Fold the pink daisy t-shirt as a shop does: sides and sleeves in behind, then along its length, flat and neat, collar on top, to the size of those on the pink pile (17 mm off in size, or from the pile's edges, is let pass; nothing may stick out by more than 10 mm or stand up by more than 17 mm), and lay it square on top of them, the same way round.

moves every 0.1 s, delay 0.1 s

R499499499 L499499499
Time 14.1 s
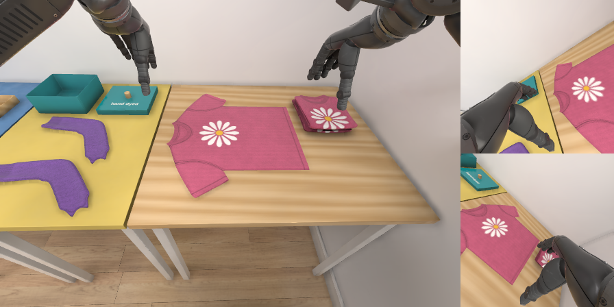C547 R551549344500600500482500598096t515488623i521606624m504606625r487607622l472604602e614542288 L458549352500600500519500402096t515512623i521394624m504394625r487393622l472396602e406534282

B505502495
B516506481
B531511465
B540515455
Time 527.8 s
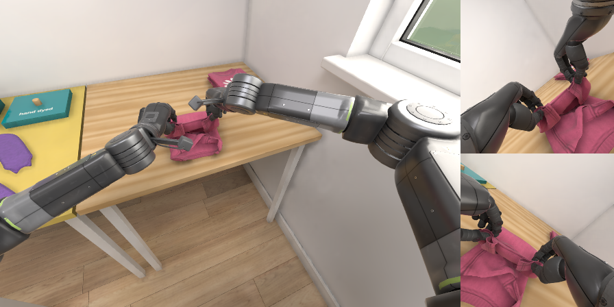C547 R489596377484596522465473590000t517545622i521559626m503555625r487549622l473552610e577552311 L459596366505581559503559419000t517456622i522441626m504444625r487449622l473447609e396583268

R503506492 L503507491
R502504494
hold
R500499499 L500499499
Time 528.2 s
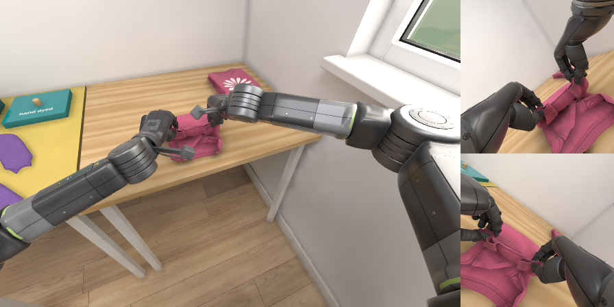C547 R490599374484596522465473590000t517545622i521559626m503555625r487549622l473552610e579554311 L460599364505581559503559419000t517456622i522441626m504444625r487449622l473447609e396586267

hold
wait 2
R501500497 L501501497
R501502495 L502502496
R502505494 L502504494
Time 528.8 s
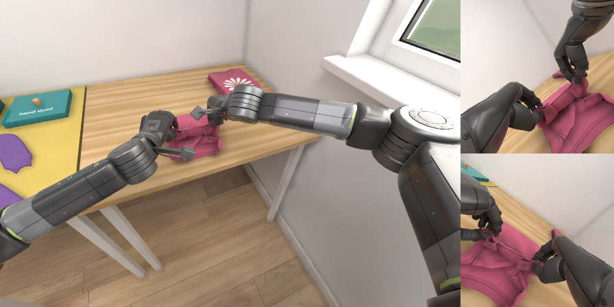C547 R490599374484596522464474590000t517545622i521559626m503555625r487549622l473552610e580554310 L460599363505581559503559419000t517456622i522441626m504444625r487449622l473447609e396586266

R502505493499500500500 L502505493
R503506492 L503506492
R503505491 L503506491
R503506491500500499500 L504507490
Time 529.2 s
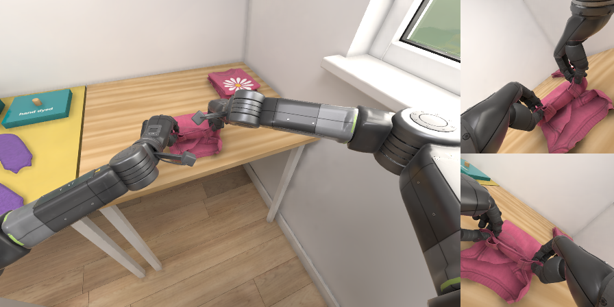C547 R490601372484596521464474590000t517545622i521559626m503555625r487549622l473552610e581555310 L460601361505581559503559419000t517456622i522441626m504444625r487449622l473447609e396588265

R503506490 L503507490
R503506489 L503507490e499502497
R504505490 L503507490
R504504491 L503506490
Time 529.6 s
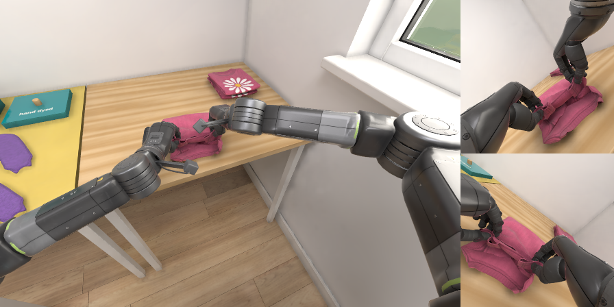C547 R491604369485597521464475590000t517545622i521559626m503555625r487549622l473552610e583557309 L462604358505581559503559419000t517456622i522441626m504444625r487449622l473447609e395590263

R504503492 L503505491
R502502492 L502504493
R502502493 L502503494
L501502495
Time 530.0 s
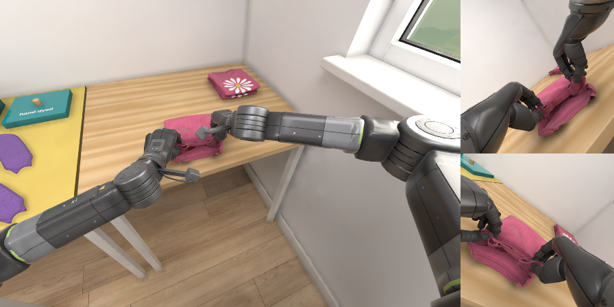C547 R493606366485596521464475590000t517545622i521559626m503555625r487549622l473552610e585558309 L463607355505580559503559419000t517456622i522441626m504444625r487449622l473447609e395591262

hold
hold
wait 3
R500498499
R501497498t501516493i499483494m501494498r500502500l499501500 L501498498t501485493i498515494m501506497r500499500l499498500
